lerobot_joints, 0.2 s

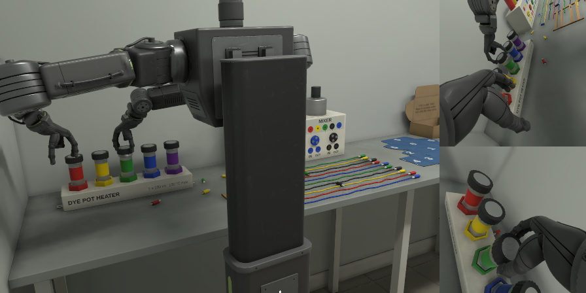R joints 70 -13 -92 67 41 -62 58, 491 235 182, 0 -1 -100, 84 54 -1, 58, tips 12 4 105, 20 74 105, 5 74 105, -9 35 47, -18 35 43. L joints 100 115 -112 114 113 -57 -61, 311 444 231, 0 0 -100, -64 77 0, 66, tips 13 0 105, 20 -78 105, 6 -79 105, -8 -34 55, -18 -33 50. Torso joints 896. Base. Camera -825 453 528, 88 -40 -27, -43 -90 -4
{"right_j1.pos": 70.3, "right_j2.pos": -13.4, "right_j3.pos": -92.2, "right_j4.pos": 66.7, "right_j5.pos": 40.8, "right_j6.pos": -62.3, "right_j7.pos": 57.5, "right_grip.pos": 72, "right_thumb_x.pos": 11.7, "right_thumb_y.pos": 4.0, "right_thumb_z.pos": 104.5, "right_index_x.pos": 19.8, "right_index_y.pos": 74.1, "right_index_z.pos": 105.3, "right_middle_x.pos": 5.1, "right_middle_y.pos": 74.4, "right_middle_z.pos": 105.4, "right_ring_x.pos": -8.6, "right_ring_y.pos": 35.5, "right_ring_z.pos": 47.2, "right_little_x.pos": -18.2, "right_little_y.pos": 34.9, "right_little_z.pos": 42.6, "left_j1.pos": 99.7, "left_j2.pos": 114.6, "left_j3.pos": -112.4, "left_j4.pos": 114.2, "left_j5.pos": 112.8, "left_j6.pos": -57.4, "left_j7.pos": -61.0, "left_grip.pos": 82, "left_thumb_x.pos": 12.6, "left_thumb_y.pos": 0.0, "left_thumb_z.pos": 104.7, "left_index_x.pos": 20.0, "left_index_y.pos": -78.3, "left_index_z.pos": 105.5, "left_middle_x.pos": 5.6, "left_middle_y.pos": -78.9, "left_middle_z.pos": 105.4, "left_ring_x.pos": -8.4, "left_ring_y.pos": -33.8, "left_ring_z.pos": 55.1, "left_little_x.pos": -18.0, "left_little_y.pos": -32.8, "left_little_z.pos": 49.8, "t1.pos": 896.2, "forward.pos": 0.0, "left.pos": 0.0, "turn_left.pos": 0.0}

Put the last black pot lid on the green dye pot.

{"right_j1.pos": 71.4, "right_j2.pos": -10.0, "right_j3.pos": -90.6, "right_j4.pos": 61.9, "right_j5.pos": 66.2, "right_j6.pos": -47.6, "right_j7.pos": 10.8, "right_grip.pos": 78, "right_thumb_x.pos": 11.1, "right_thumb_y.pos": 1.8, "right_thumb_z.pos": 104.5, "right_index_x.pos": 19.8, "right_index_y.pos": 76.5, "right_index_z.pos": 105.3, "right_middle_x.pos": 5.1, "right_middle_y.pos": 75.7, "right_middle_z.pos": 105.4, "right_ring_x.pos": -8.7, "right_ring_y.pos": 35.7, "right_ring_z.pos": 47.2, "right_little_x.pos": -17.9, "right_little_y.pos": 34.9, "right_little_z.pos": 42.5, "left_j1.pos": 99.7, "left_j2.pos": 114.5, "left_j3.pos": -112.4, "left_j4.pos": 114.1, "left_j5.pos": 112.9, "left_j6.pos": -57.4, "left_j7.pos": -61.1, "left_grip.pos": 83, "left_thumb_x.pos": 13.0, "left_thumb_y.pos": 0.4, "left_thumb_z.pos": 104.6, "left_index_x.pos": 20.0, "left_index_y.pos": -78.3, "left_index_z.pos": 105.5, "left_middle_x.pos": 5.6, "left_middle_y.pos": -79.0, "left_middle_z.pos": 105.4, "left_ring_x.pos": -8.4, "left_ring_y.pos": -33.8, "left_ring_z.pos": 54.8, "left_little_x.pos": -17.8, "left_little_y.pos": -32.8, "left_little_z.pos": 49.8, "t1.pos": 896.1, "forward.pos": 0.0, "left.pos": 0.0, "turn_left.pos": 0.0}
